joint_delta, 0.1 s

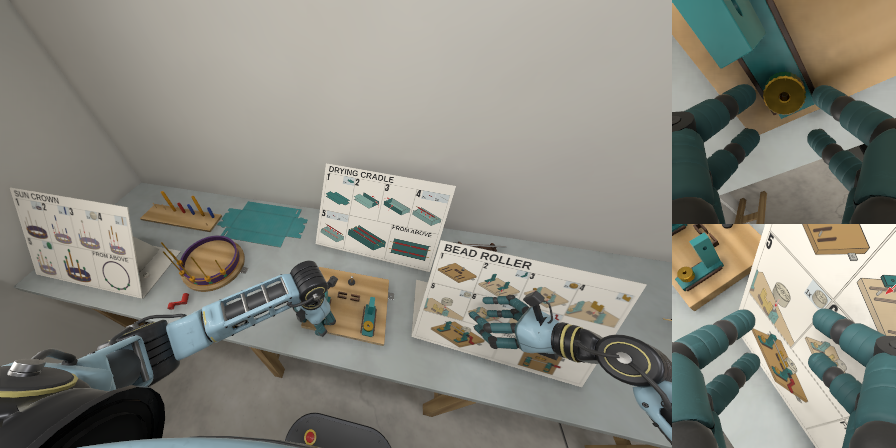R joints -30 54 10 118 -95 47 -138, 419 -271 182, 48 57 -67, 76 -65 0, 38, tips 18 -27 131, 19 27 131, -19 27 131, -19 -27 131. L joints 19 30 -53 100 -147 89 -68, 377 129 41, 0 0 -100, -48 -88 0, 38, tips 19 27 130, 19 -27 131, -19 -27 131, -19 26 131. Torso joints 813. Base. Camera 130 15 732, 66 14 -74, 21 -98 0

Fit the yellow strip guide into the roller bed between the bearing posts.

R499500500500500500500499t500500500i500500500m500500500r500500500 L500502501505501503501501t500500501i500500500m500500500r500500500 B500500500
